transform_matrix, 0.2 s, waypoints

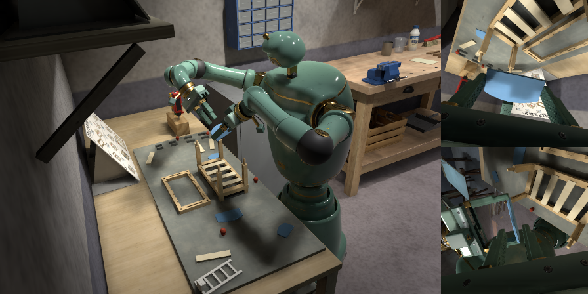R 459 -34 277, -35 61 -71, 35 -62 -71, 27. L 434 12 240, 35 -61 -71, 87 50 0, 91. Base. Camera 852 991 763, -33 -81 -48, -91 41 -7
right matrix: 0.871 0.345 -0.350 0.459 0.491 -0.617 0.614 -0.034 -0.003 -0.707 -0.707 0.277; gripper: 0.027
left matrix: -0.354 0.868 0.348 0.434 0.618 0.496 -0.610 0.012 -0.702 -0.001 -0.712 0.240; gripper: 0.091
base: 0.000 0.000 0.000

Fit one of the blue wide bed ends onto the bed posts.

right matrix: 0.872 0.344 -0.347 0.459 0.489 -0.616 0.618 -0.033 -0.001 -0.709 -0.706 0.277
left matrix: -0.344 0.872 0.348 0.432 0.618 0.489 -0.616 0.011 -0.707 0.003 -0.707 0.239; gripper: 0.081
